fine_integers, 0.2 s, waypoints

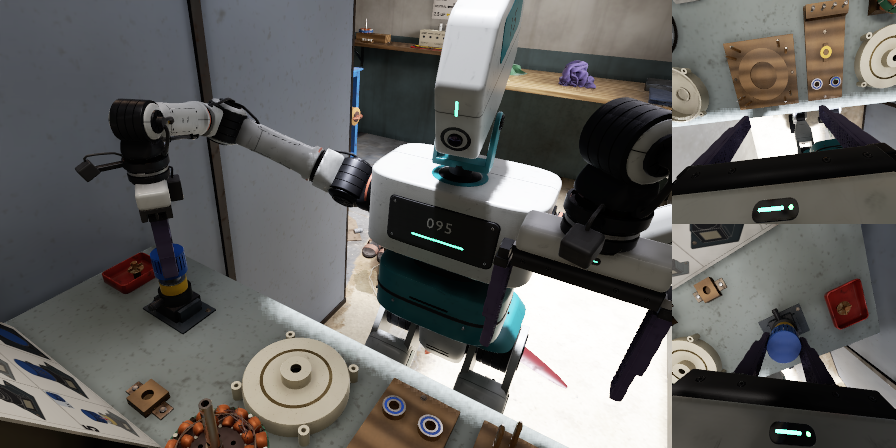R 433 -398 119, 0 0 -100, -56 -83 0, 54. L 382 220 198, 0 0 -100, 0 -100 0, 128. Base. Camera 805 194 574, -73 -46 -51, -54 84 2
43327,-39810,11935,-30008,9264,8,5400,38175,21962,19810,31413,2,-7,12800,0,0,0

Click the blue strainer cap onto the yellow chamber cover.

43396,-39882,10234,-30007,9259,8,4836,38177,21959,19810,31413,2,-8,12800,4,-2,0
